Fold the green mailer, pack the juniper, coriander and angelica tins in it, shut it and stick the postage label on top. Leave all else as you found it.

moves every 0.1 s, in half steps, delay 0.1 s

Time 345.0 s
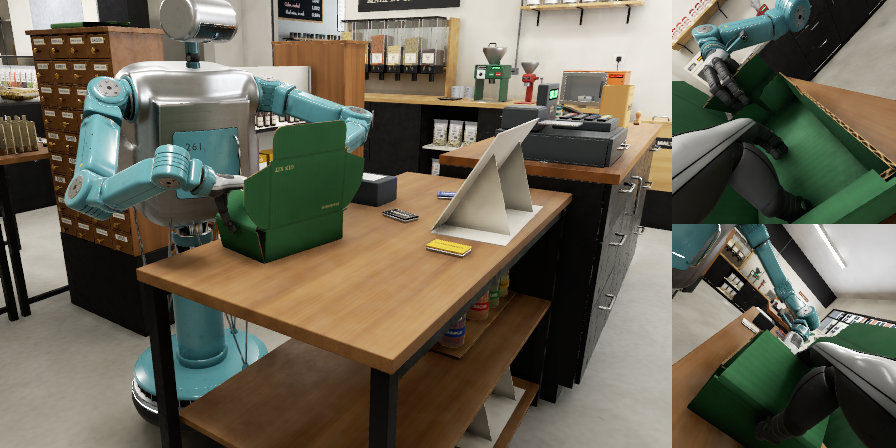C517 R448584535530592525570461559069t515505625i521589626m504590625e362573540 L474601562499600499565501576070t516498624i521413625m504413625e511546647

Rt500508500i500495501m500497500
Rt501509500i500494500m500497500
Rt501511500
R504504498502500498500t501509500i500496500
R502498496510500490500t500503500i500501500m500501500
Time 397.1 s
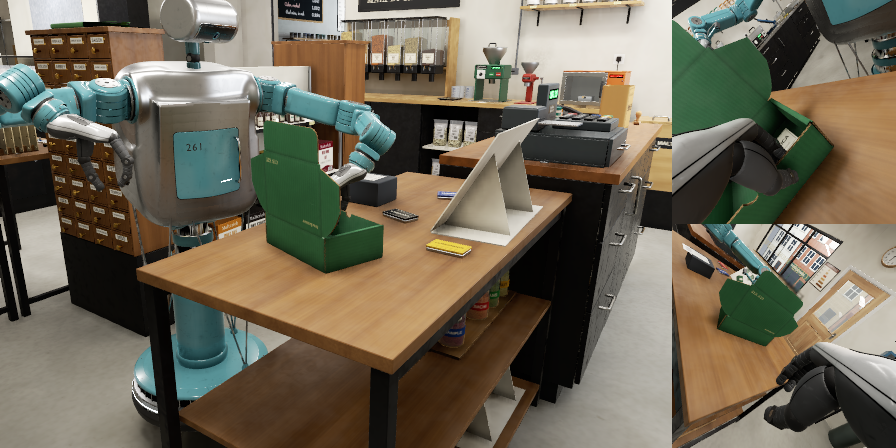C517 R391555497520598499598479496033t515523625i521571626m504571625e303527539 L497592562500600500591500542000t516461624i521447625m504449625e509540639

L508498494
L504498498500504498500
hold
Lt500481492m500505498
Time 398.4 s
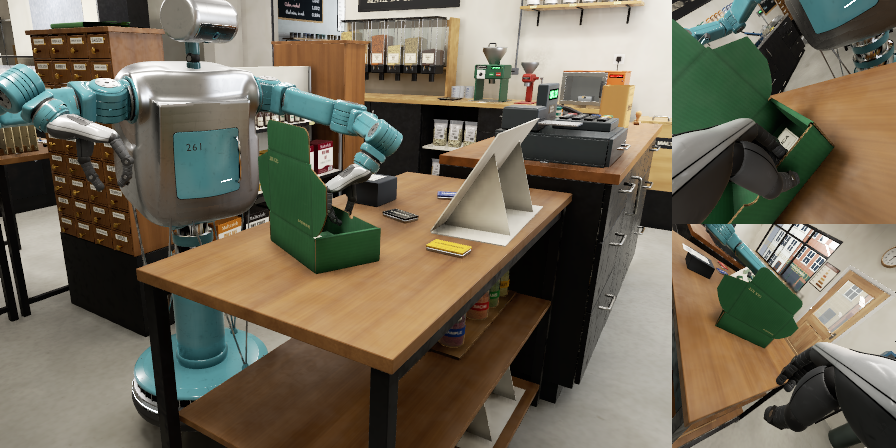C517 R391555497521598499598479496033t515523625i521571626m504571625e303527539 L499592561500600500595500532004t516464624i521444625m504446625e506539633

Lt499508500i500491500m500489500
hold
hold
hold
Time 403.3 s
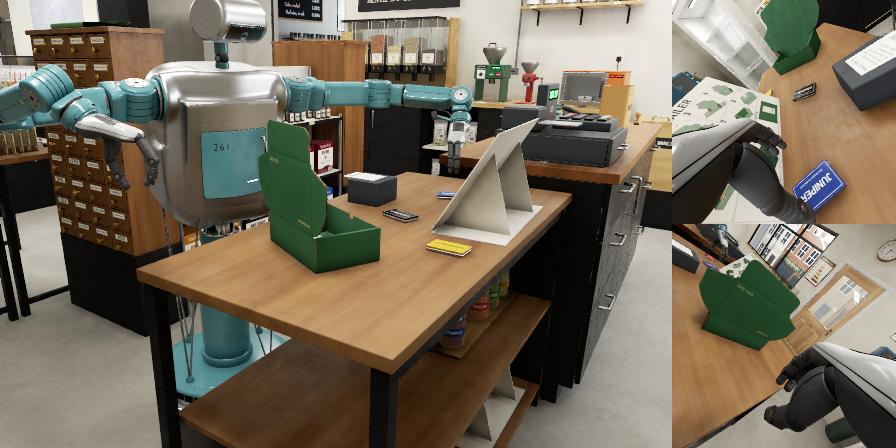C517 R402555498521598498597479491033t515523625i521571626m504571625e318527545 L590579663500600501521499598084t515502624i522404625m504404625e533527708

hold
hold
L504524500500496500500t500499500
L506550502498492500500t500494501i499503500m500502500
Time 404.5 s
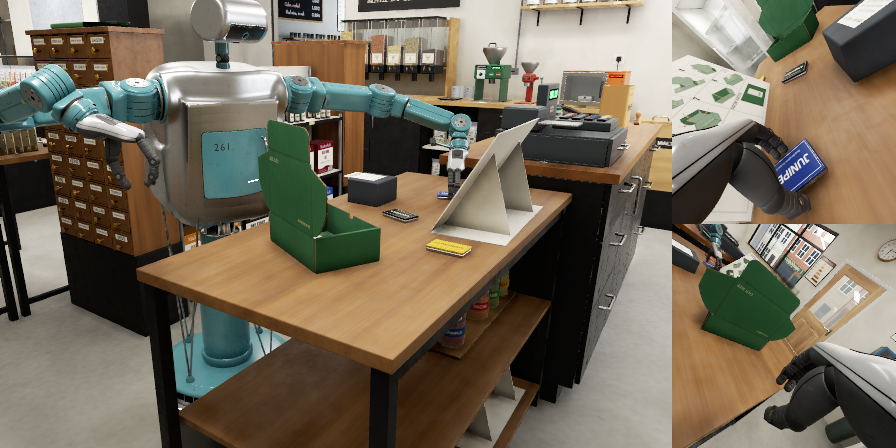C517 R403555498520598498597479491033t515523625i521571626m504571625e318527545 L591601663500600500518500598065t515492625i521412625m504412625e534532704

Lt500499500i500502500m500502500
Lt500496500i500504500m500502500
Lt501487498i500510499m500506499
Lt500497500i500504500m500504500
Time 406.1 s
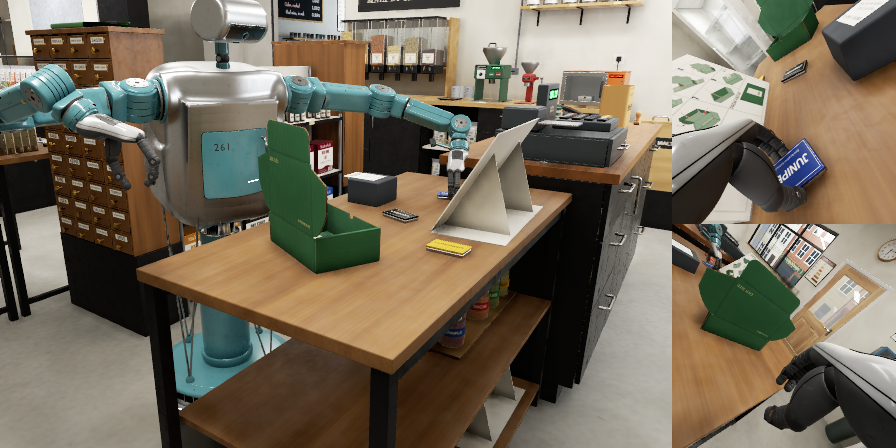C517 R403555498520598498597479491033t515523625i521571626m504571625e318527545 L591601663500600500518500598049t515484624i521421625m504420625e534532704

L500488500
L500474500
L500450500
L500434500
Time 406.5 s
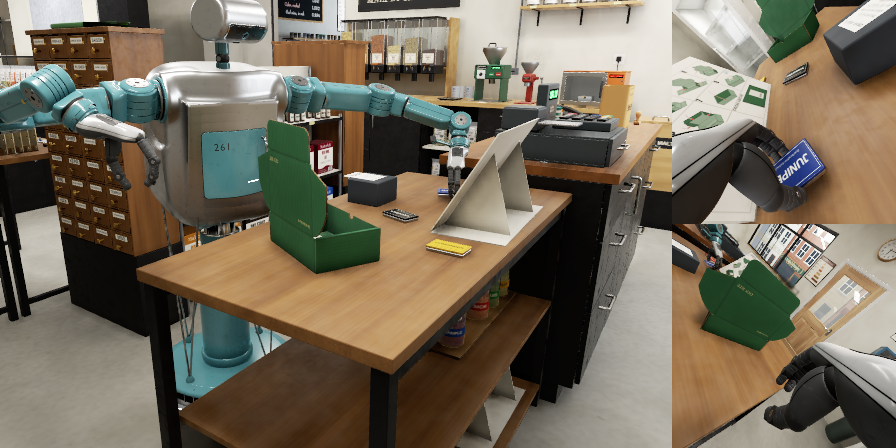C517 R403555498520598498597479491033t515523625i521571626m504571625e318527545 L591598663500600500518500598049t515484624i521421625m504420625e534532705

L500450500
hold
hold
hold
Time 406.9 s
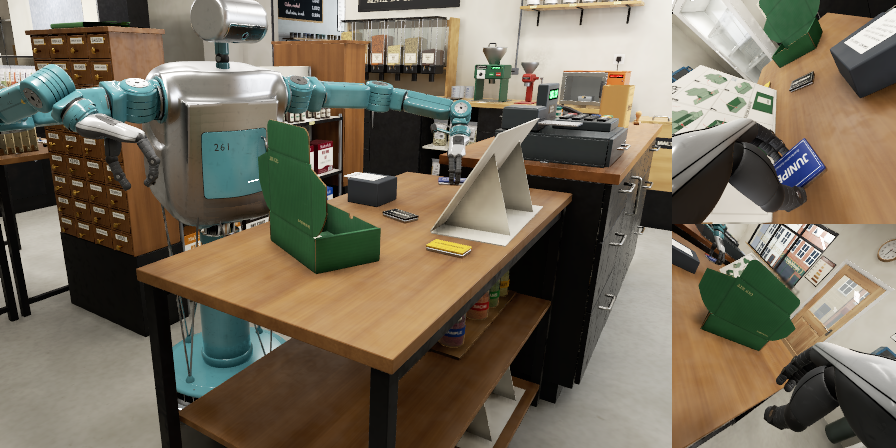C517 R403555498520598498597479491033t515523625i521571626m504571625e318527545 L591590663500600500518500598049t515484624i521421625m504420625e533529707

hold
L471484468500506500500
L441470437500512500500
L425462423500516500500
L423464425500516500500
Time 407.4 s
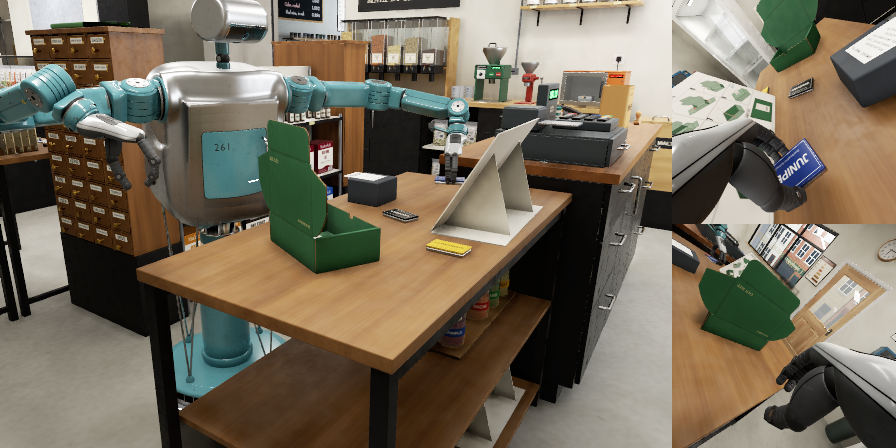C517 R403555498520598498597479491033t515523625i521571626m504571625e318527545 L585587657500600500522500598049t515484624i521421625m504420625e531527710

L425464423500516500500
L425464425498516502500
L425464423498518502500
L427466423500518502500
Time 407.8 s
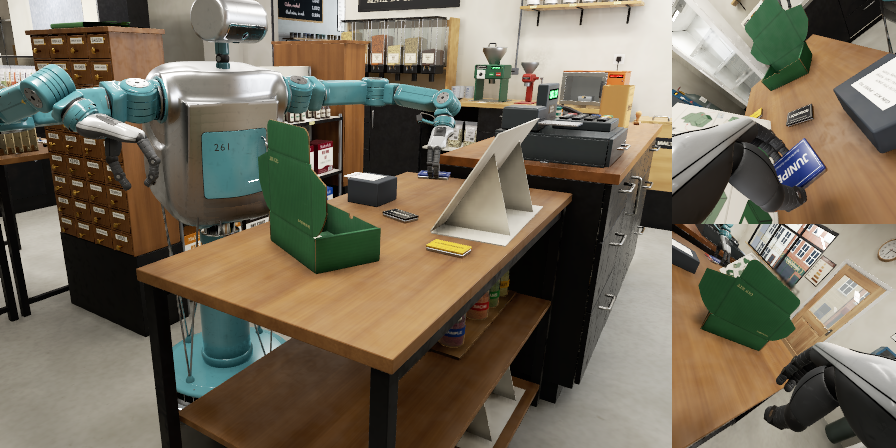C517 R403555498520598498597479491033t515523625i521571626m504571625e318527545 L570579641501600500533499594049t515484624i521421625m504420625e530525712

L429472419500516500500
L431478415498516500500
L435488411498518502500e525514450
L437496409500518502500e527514438
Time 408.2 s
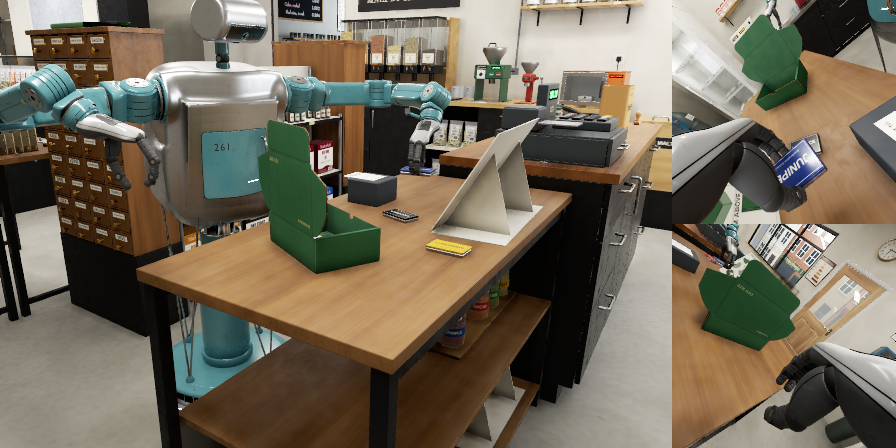C517 R403555498520598498597479491033t515523625i521571626m504571625e318527545 L555573625501600500544500590049t515484624i521421625m504420625e533527706

L440498405500518500500e527514428
L440500405500518500500
L440500405498518500500
L439500407498516500500
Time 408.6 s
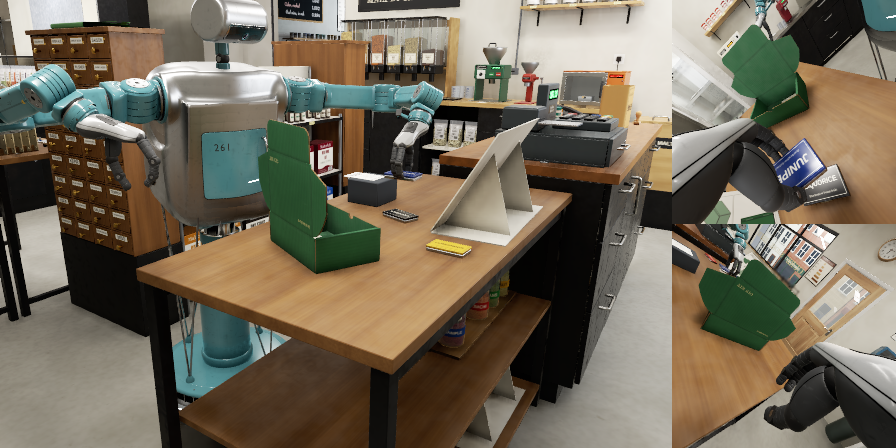C517 R403555498520598498597480490033t515523625i521571626m504571625e318528545 L543573608500600501554499584049t515484624i521421625m504420625e539530691

L439500407500516500500
L440500405500516500500
L440500405498518500500e498504400
L439498407498518500500
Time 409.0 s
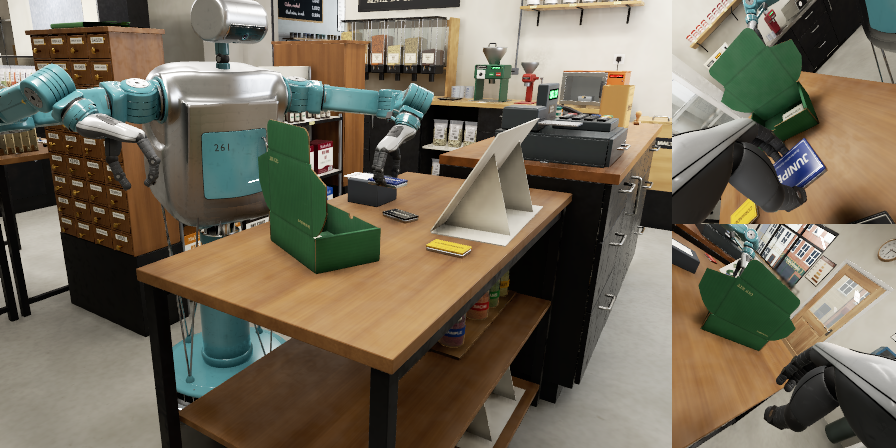C517 R403555498520598498597480490033t515523625i521571626m504571625e318528545 L529573586500600501565499576049t515484624i521421625m504420625e541534672

L439498407498518500500
L440502405500516500500
L442502403500516500500
L444502403498518500500e458494393
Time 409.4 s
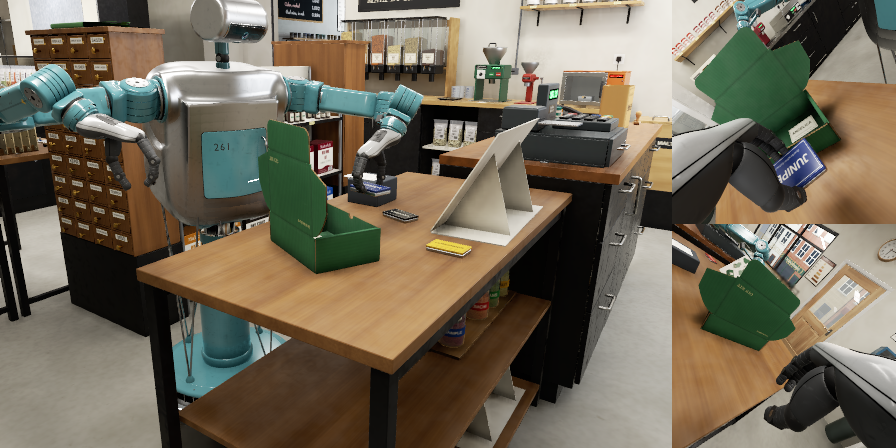C517 R403555498520598498597480491033t515523625i521571626m504571625e318527545 L518573569500600500574500568049t515484624i521421625m504420625e538534650

L444504405498518500500
L444504405498516500500
L444504405498516500500
L447510409498516498500
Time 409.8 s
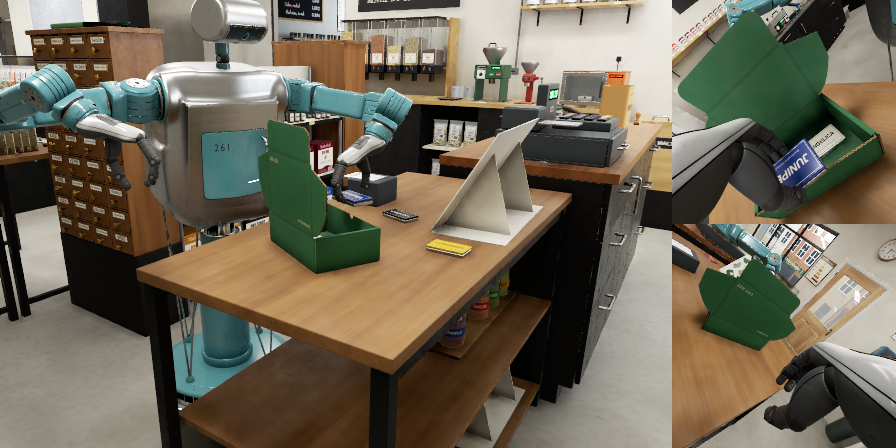C517 R403555498520598498597480490033t515523625i521571626m504571625e318528545 L505574546499600501582500557049t515484624i521421625m504420625e527533627

L459532427498512498500
L473558452500508498500
L488586478
L496600492498502500500
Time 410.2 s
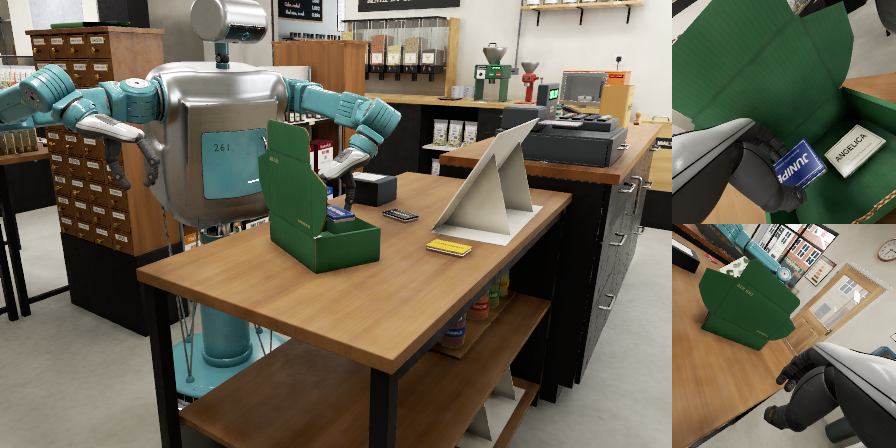C517 R403555498520598498597480490033t515523625i521571626m504571625e318528545 L496578532500600500587500549049t515484624i521421625m504420625e508533609

L502586500498500500500
L502558500
L500534500
L500524500t502477496i500515498m501507499
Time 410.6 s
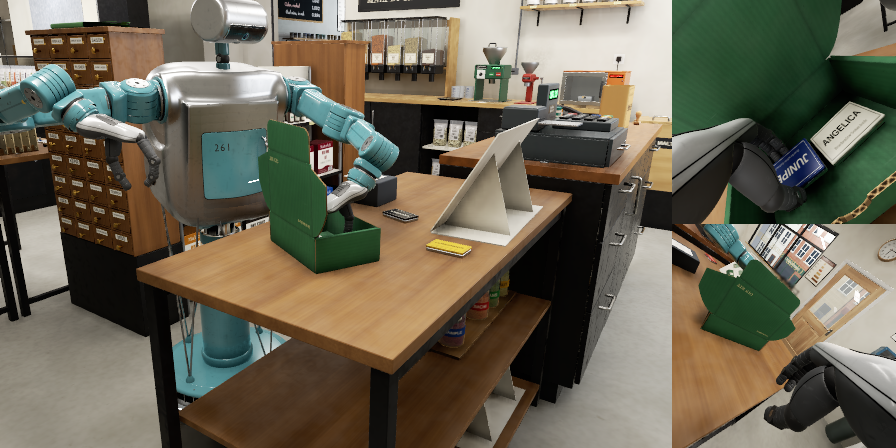C517 R403555498520598498597480491033t515523625i521571626m504571625e318528545 L495596530500600500588500548049t515484624i521421625m504420625e501540606

L500514500t501492499i500505500m500502500
L500506498t500501500i500499500m500499500e482492490
Lt500501500i500499500e486492492
Lt500501500i500498500m500498500
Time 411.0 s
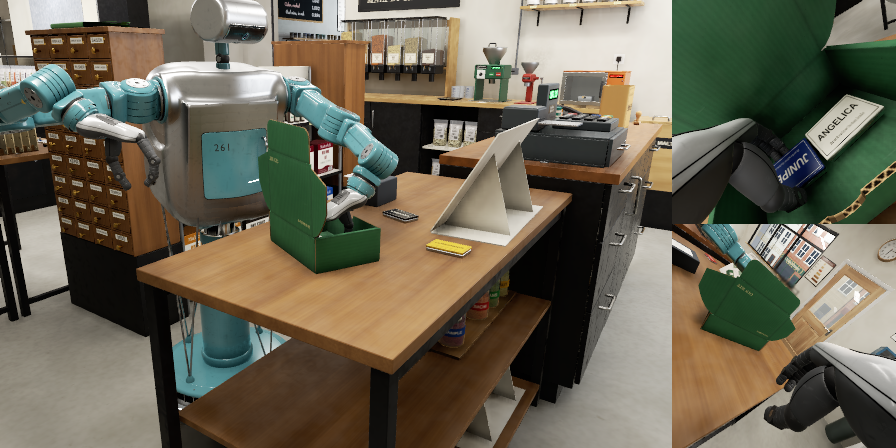C517 R403555498520598498597479491033t515523625i521571626m504571625e318527545 L495600530499600500588500548051t515485625i521420626m504419625e498541605

Lt500502500i500498500m500498500
Lt500506500i500495500m500495500
Lt500507500i500495500
Lt500504500i500498500m500498500
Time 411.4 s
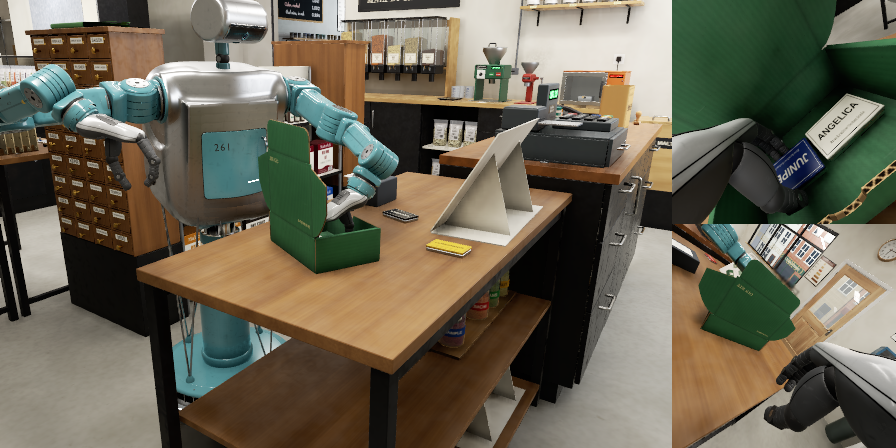C517 R403555498520598498597479490033t515523625i521571626m504571625e318527545 L495600530500600500588500548057t515488625i521417626m504416625e498540605

hold
Lm500501500
hold
L500480502t500501500i500499500m500499500
L502446504
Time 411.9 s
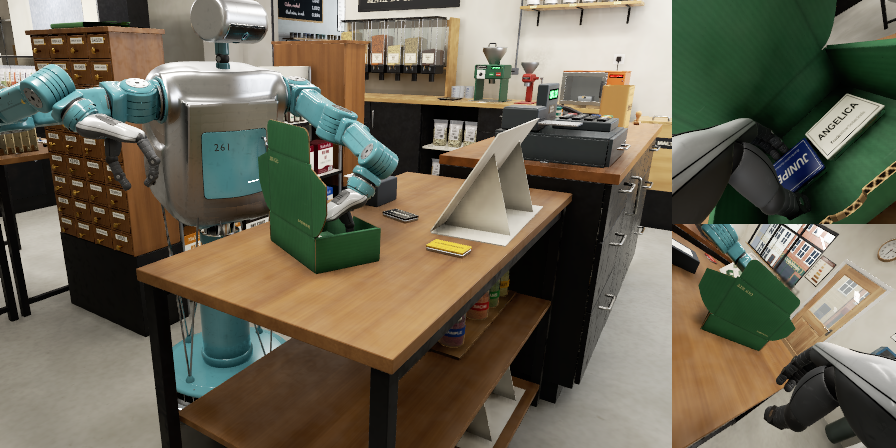C517 R403555498520598498597479491033t515523625i521571626m504571625e318527545 L495600530500600500588500548063t515492625i521415626m504414625e498540605

L506418508500496500500t500504500i500496500m500496500
L510408510500488500500t500509500i500491500m500491500
L516414512500478500500t500503500i500496500m500497500
L524434512500470500500t500506500i500494500m500494500
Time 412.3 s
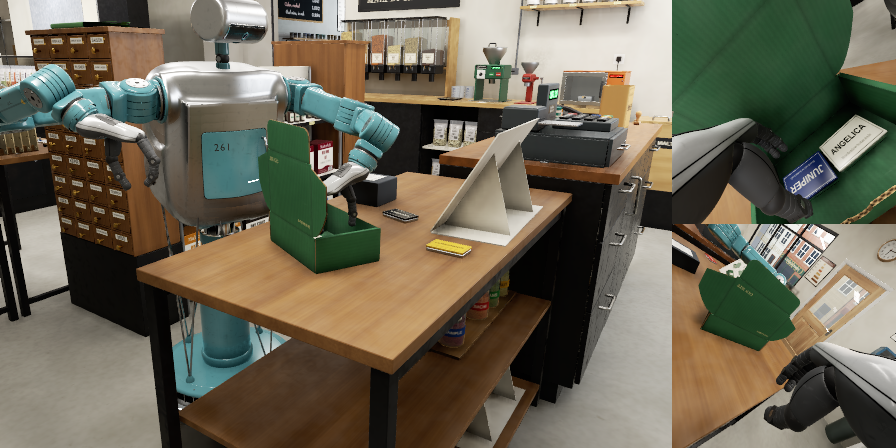C517 R403555498521598498597479491033t515523625i521571626m504571625e318527545 L497584531501600500585500553076t515498625i521408626m504408625e509536611

L530456510500464502500t500509500i500491500m500491500
L536478509500462502500t500513498i500488498m500486500e541486537
L540490505500462502500i500492498
L542496503500462500500
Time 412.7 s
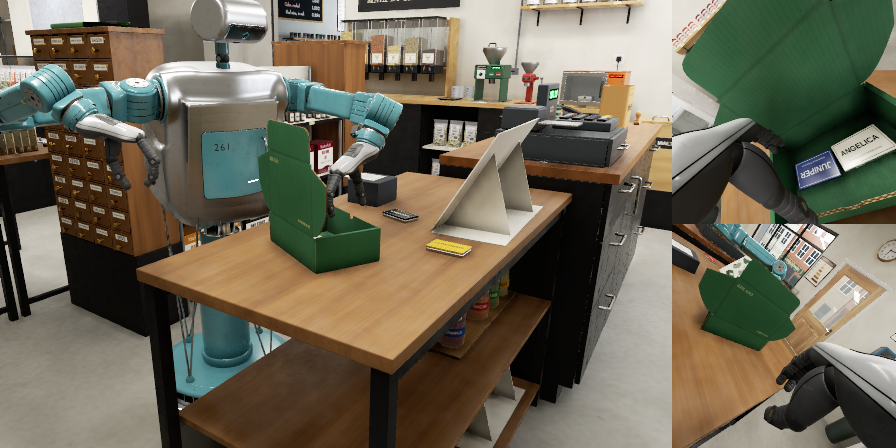C517 R403555498521598498597479491033t515523625i521571626m504571625e318527545 L502576533500600500571500571095t515508624i521397625m504399625e520533619

L542498503500462500500
L544496503500464500500
L542496503500464500500
L542496501500462500500
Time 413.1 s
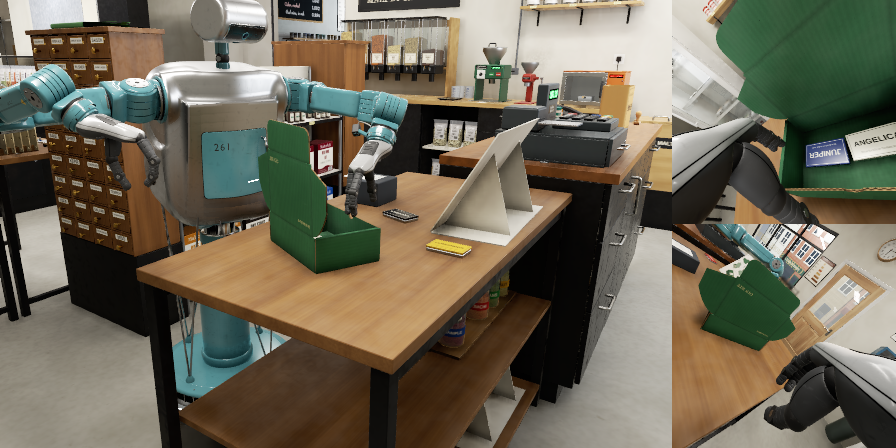C517 R403555498520598498597479491033t515523625i521571626m504571625e318527545 L512575534500600500546500589096t515512623i521398626m504394625e525531625

L542496501498462500500
L542496503500462500500
L542498503500462500500e512484516
L542498503500462500500
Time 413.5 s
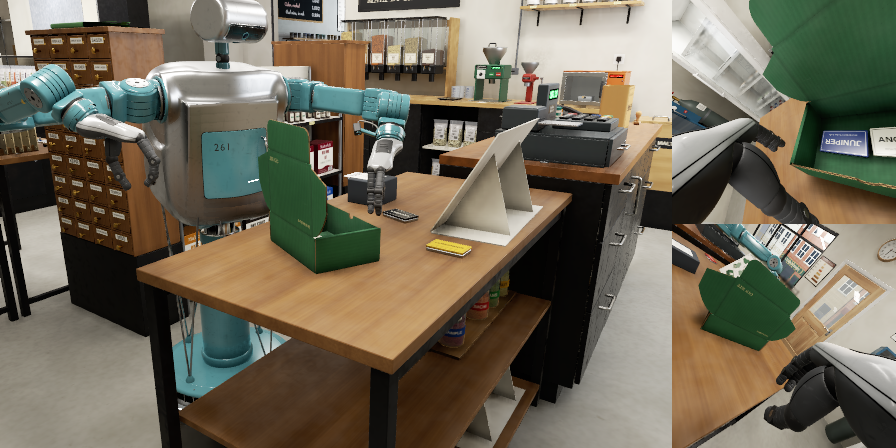C517 R403555498520598498597479491033t515523625i521571626m504571625e318527545 L521574534500600500520500598096t515512623i521398626m504394625e528530629

L544498503500462498500
L544500505500462498500
L544502505500462500500
L546506505500464500500
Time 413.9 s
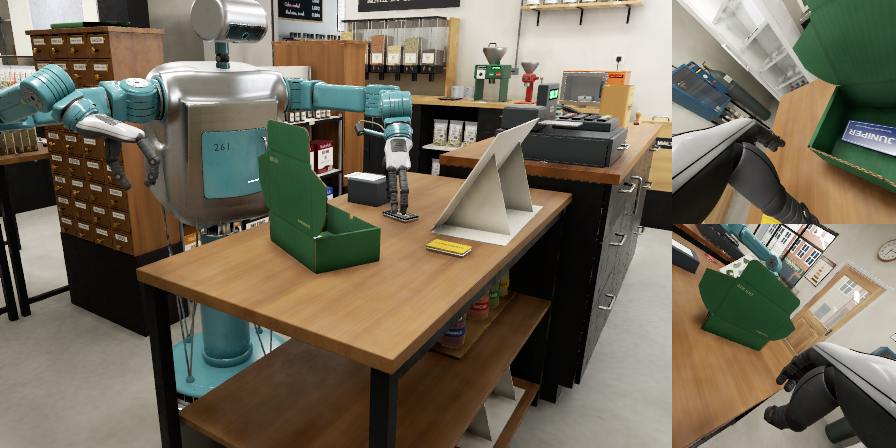C517 R403555498520598498597479491033t515523625i521571626m504571625e318527545 L530574535500600500492500600096t515512623i521398626m504394625e530527631

L548508505500462500500
L548508507500462500500
L548508507500462498500
L548510507500462498500e498492498
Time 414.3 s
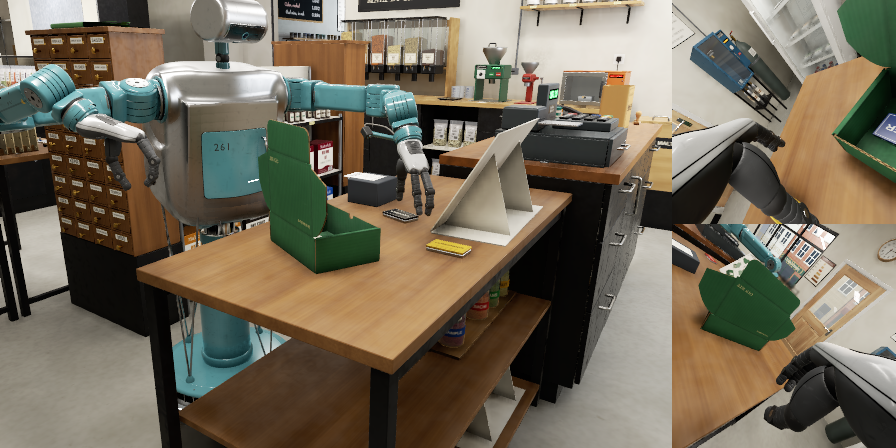C517 R403555498520598498597479491033t515523625i521571626m504571625e318527545 L538575536499600500469500595096t515512623i521398626m504394625e530527632

L546510505500462500500
L548508505500464500500
L548508507500464498500
L548510507500462498500
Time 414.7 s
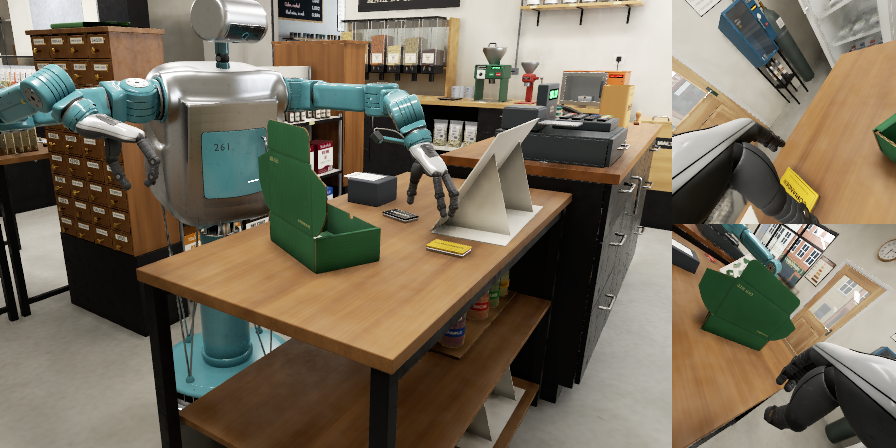C517 R403555498520598498597479491033t515523625i521571626m504571625e318527545 L550577537500600500442499581096t515512623i521398626m504394625e529526630

L548510507500462500500
L546508505500462500500
L542508507500466498500
L526506502500480498500
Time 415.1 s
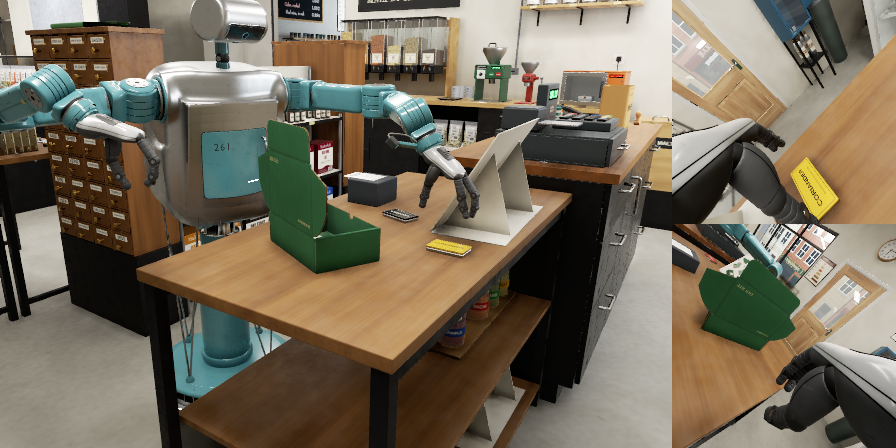C517 R403555498520598498597479490033t515523625i521571626m504571625e318527545 L559579539499600500422499563096t515512623i521398626m504394625e527527627

hold
L500500500
hold
hold
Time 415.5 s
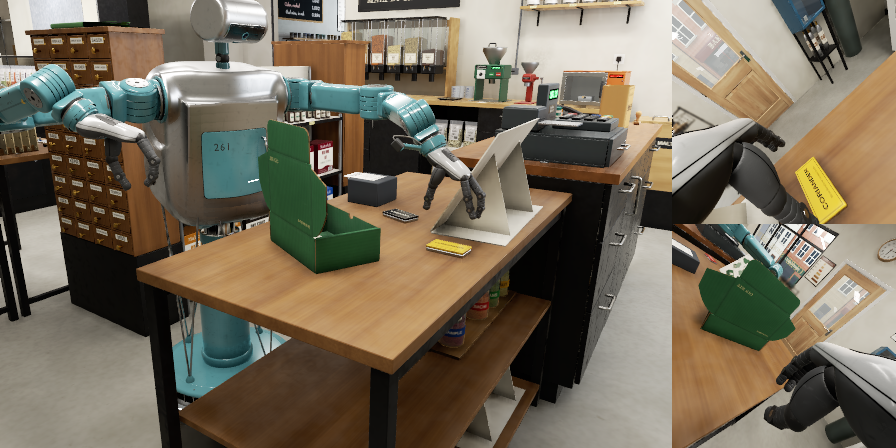C517 R403555498520598498597479491033t515523625i521571626m504571625e318527545 L562580539500600500419500558096t515512623i521398625m504394625e525527625

hold
hold
hold
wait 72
L504528500500498500500
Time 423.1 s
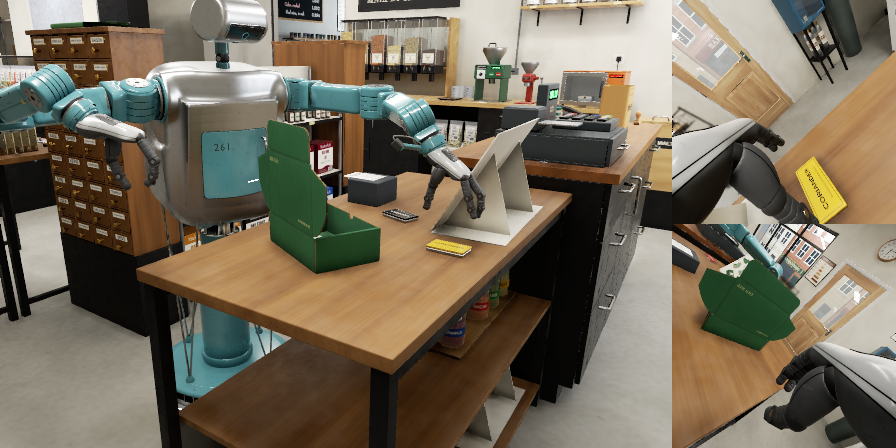C517 R403555498520598498597479491033t515523625i521571626m504571625e318527545 L562580539500600500419500558096t515512623i521396625m504394625e525527625

L504558502
L504574502
L502570500
L500560500e490526494
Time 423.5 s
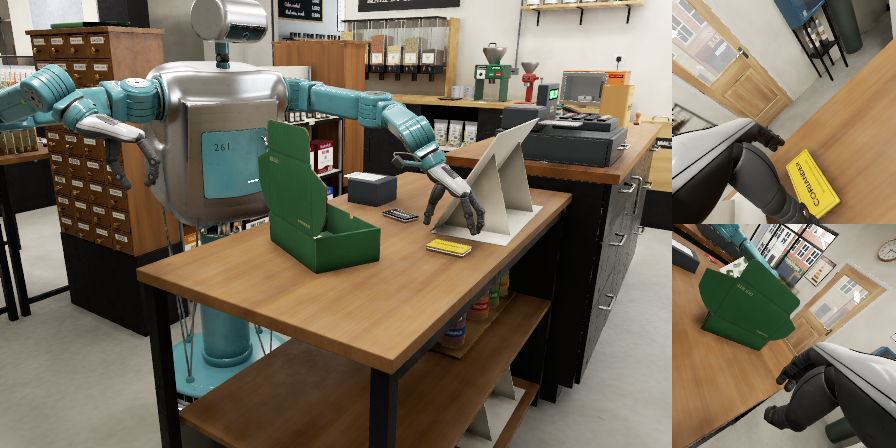C517 R403555498520598498597479491033t515523625i521571626m504571625e318527545 L563591539500600501418500557096t515512623i521396625m504393625e524532624

L498548500e492518496
L500534500
L500524500
L500512500
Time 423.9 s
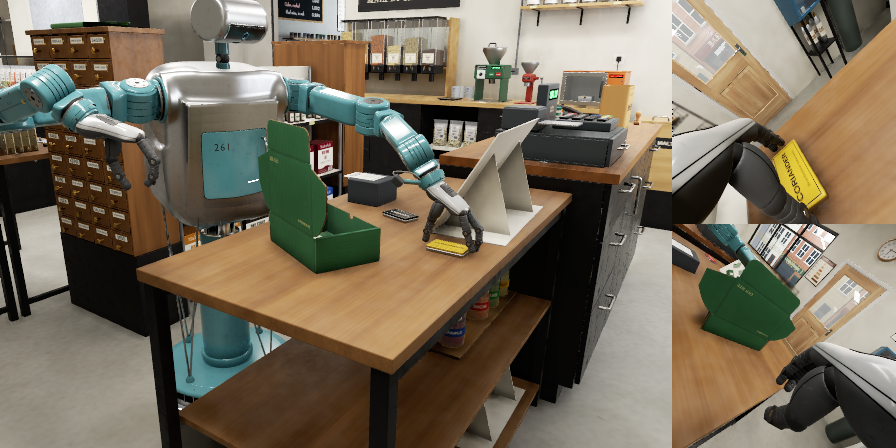C517 R403555498520598498597479491033t515523625i521571626m504571625e318527545 L562600539500600500418500557096t515512623i521396625m504393625e523537623

hold
L500500500
Lt500492502i500502501m500503500
Lt500486502i500508501m500509500
Lt500485501i500511500m500512500
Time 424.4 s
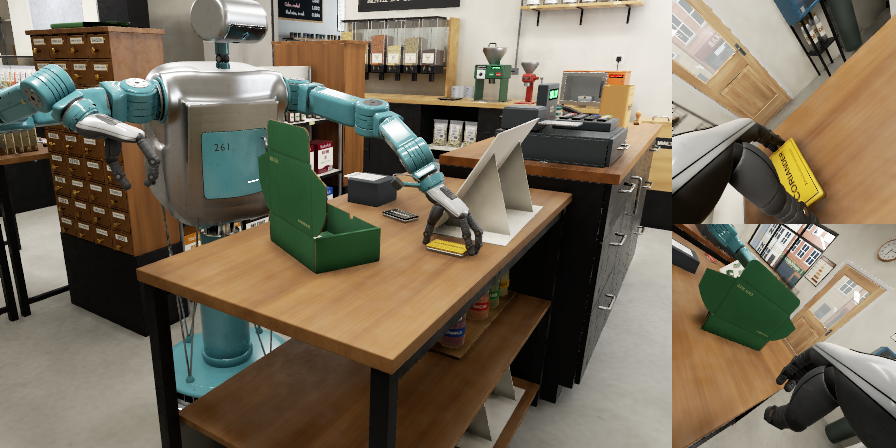C517 R403555498520598498597479491033t515523625i521571626m504571625e318527545 L562601539500600500418500557096t515510623i521397625m504394625e522538622

Lt500497500i500505500m500512500
Lt500494501i500502501m500501500
Lt500482502i499509503m501504501
Lt501469501i499516503m501507501
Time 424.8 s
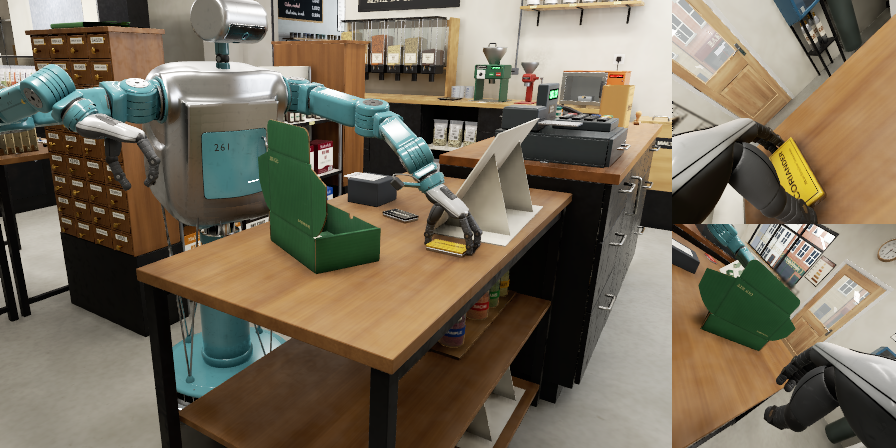C517 R403555498520598498597479491033t515523625i521571626m504571625e318527545 L562601539500600500418500557089t515505624i521401625m504401625e522538622

Lt501467500i499520502m500510500
Li499521502m500511500
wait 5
L500498500
L500488500
L500474500
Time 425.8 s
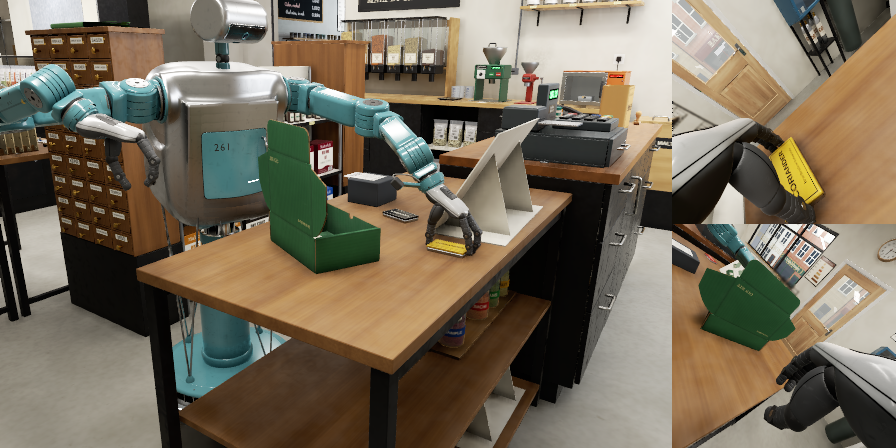C517 R403555498520598498597479491033t515523625i521571626m504571625e318527545 L562601539500600500418500557087t515502625i521401626m504400625e522538622

L500450500
L500434500
L500450500
hold
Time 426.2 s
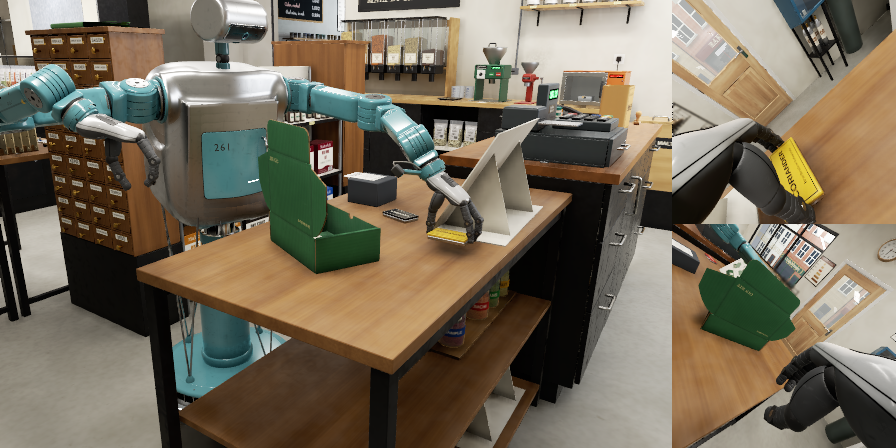C517 R403555498520598498597479491033t515523625i521571626m504571625e318527545 L562592539500600500418500557087t515502625i521401626m504400625e524533624

hold
L500500500
hold
L486488500498508500500
L462470501500522500500
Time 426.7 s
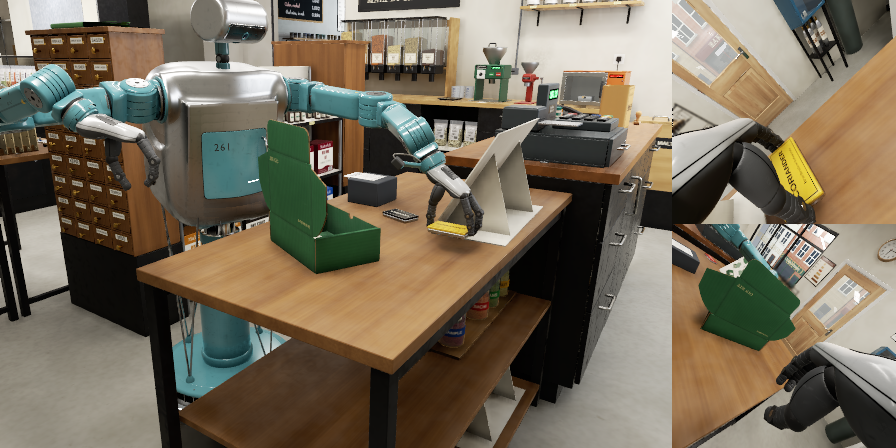C517 R403555498520598498597479491033t515523625i521571626m504571625e318527545 L562590539500600500418500557087t515502625i521401626m504400625e525532624

L444456501500534500500
L436452501500540500500e525470534
L434454501500540502500e520470530
L432454501500538502500
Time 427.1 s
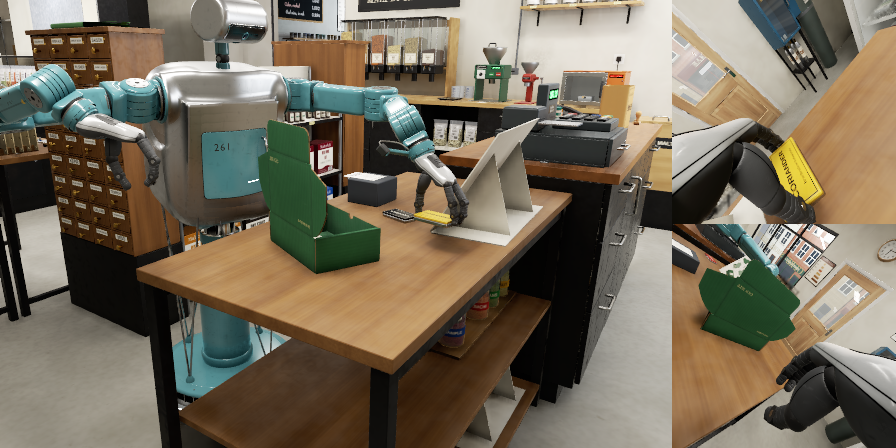C517 R403555498521598498597479491033t515523625i521571626m504571625e318528545 L554583539501600500429501571087t515502625i521401626m504400625e530528631

L424460501500538502500
L414472503500538500500
L402486500500538500500
L392494500500536502500
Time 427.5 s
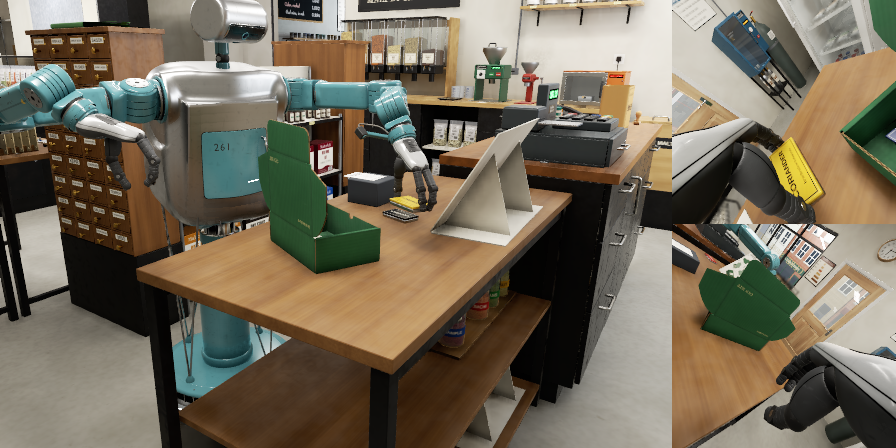C517 R403555498521598498597479491033t515523625i521571626m504571625e318527545 L536574540501600499455501589087t515502625i521401626m504400625e532524635

L386498500502536502500e494494490
L386500502502536502500e492492486
L388500502500536500500
L388500502500534500500
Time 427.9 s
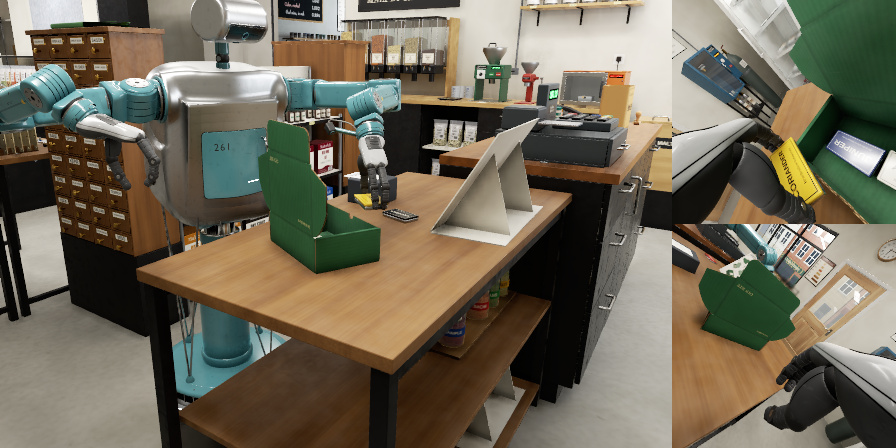C517 R403555498520598498597479491033t515523625i521571626m504571625e318527545 L516573540500600500476500597087t515502625i521401626m504400625e531523634

L398510500500532502500
L416530501500526502500
L444558501500518502500
L472586500e490540490
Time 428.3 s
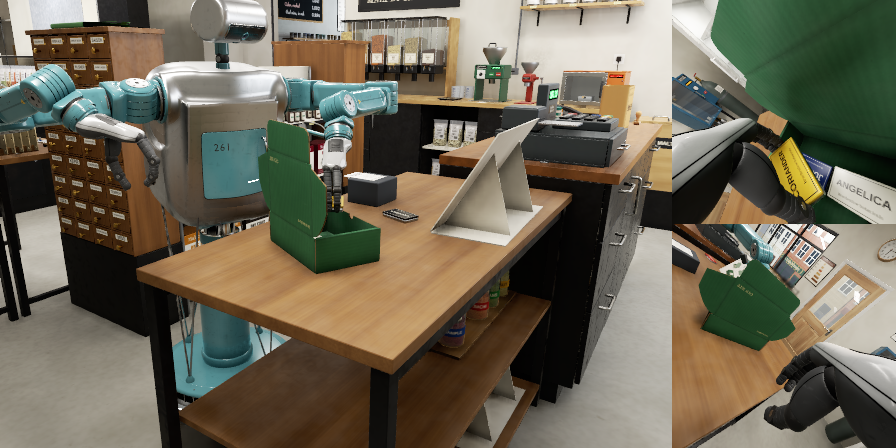C517 R403555498520598498597479491033t515523625i521571626m504571625e318528545 L493576540500600499502501600087t515502625i521401626m504400625e529525629

L492588500500502500500
L500568500
L500544500
L500528500
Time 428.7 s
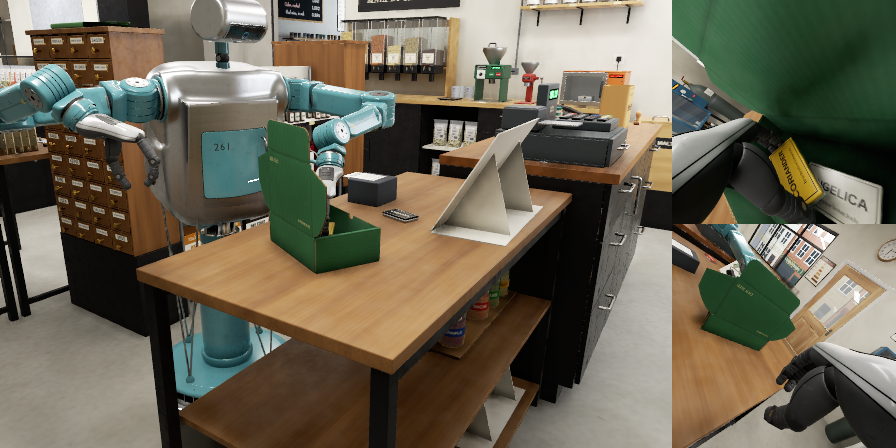C517 R403555498520598498597479491033t515523625i521571626m504571625e318527545 L489592540500600500505500600087t515502625i521401626m504400625e527533628

L500518500t501484501i500510501m500505500
L502508500t500499500i500501500m500501500
Lt500501500i500499500m500499500
Lt500501500i500499500m500498500
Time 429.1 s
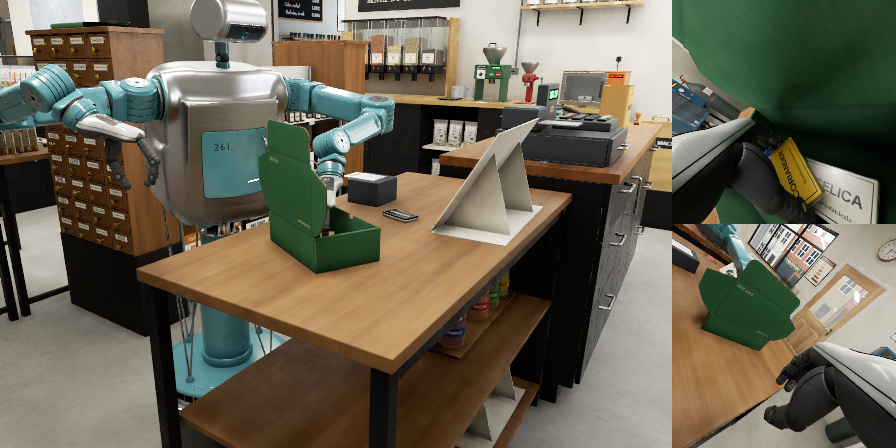C517 R403555498520598498597479491033t515523625i521571626m504571625e318527545 L489596540500600499505501600088t515503624i521401625m504400625e526536628

L500500500t500501500i500498500m500498500
Lt500501501i500498500m500497500
Lt500506499i500496499m500496500
Li500498499m500497500
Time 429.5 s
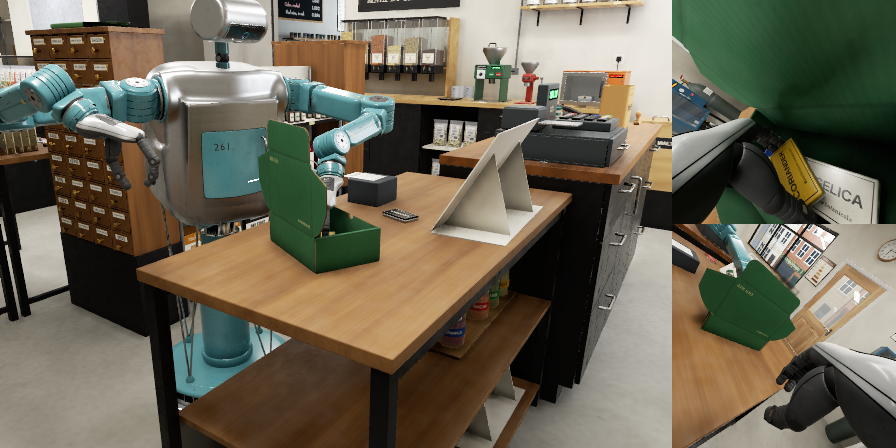C517 R403555498520598498597479491033t515523625i521571626m504571625e318527545 L489596540500600499505501600094t515506624i521397625m504397625e526536628

hold
hold
L498458504502498500500t501491501i500503500m500506500
L496420510502496500500t501485501i500508500m500511500
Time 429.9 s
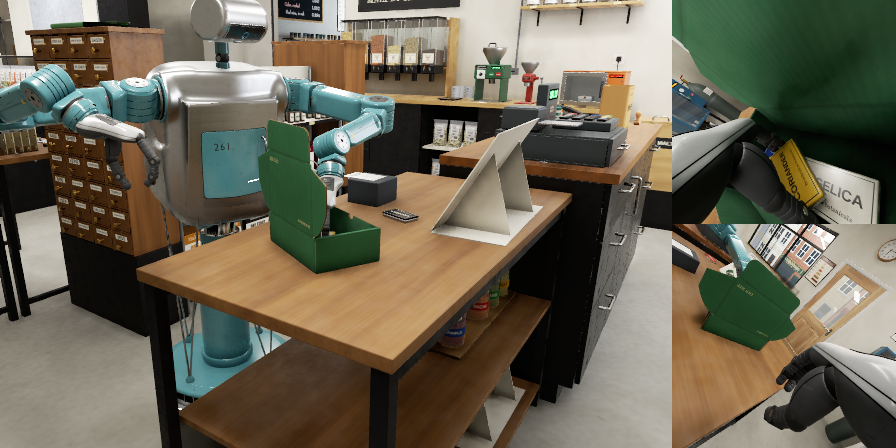C517 R403555498520598498597479491033t515523625i521571626m504571625e318527545 L489596540500600499505501600096t515511623i521399626m504395625e526536628

L492408522500488500500t500486501i500507499m500512500e512446508
L485428536500480500500t500489500i500505498m500512500e512454512
L481452552502474500500t500488500i500507499m500512500e512468516
L475474564502470500500t500488500i500511500m500512500e510482514
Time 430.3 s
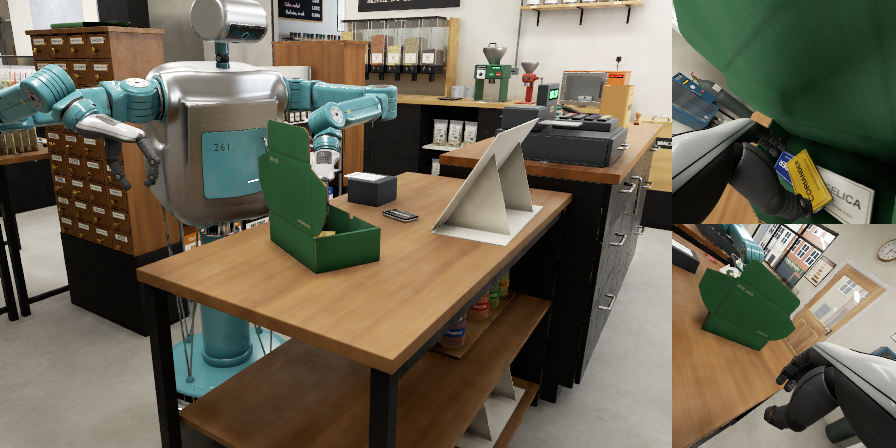C517 R403555498520598498597479491033t515523625i521571626m504571625e318527545 L487581545500600500497500600072t515495625i521409626m504408625e529527630

L473488572500466500500t500489500i500512500m500512500e508490512
L471496574500464500500t500491500i500512500m500512500e504494506
L471496574502464500500t500501500i500504500m501500500e498494498
L473498570502466500500t500494499i500505500m500502500e494496492
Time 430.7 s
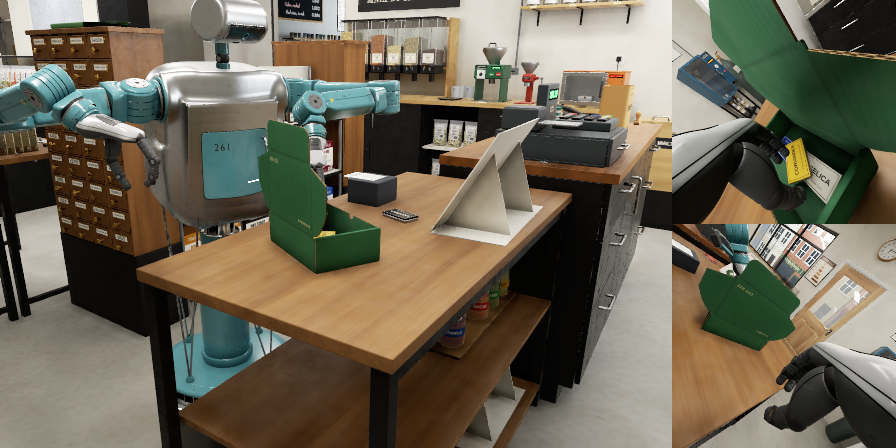C517 R403555498520598498597479491033t515523625i521571626m504571625e318527545 L482577559500600499474501597044t515481625i521422625m504424625e531524632

L483498544502478500500t500500499m500503500
Lt500496500i500505500m500505500
L498502502t500495499i500504499m500502499
Lt501484497i500510498m500504499
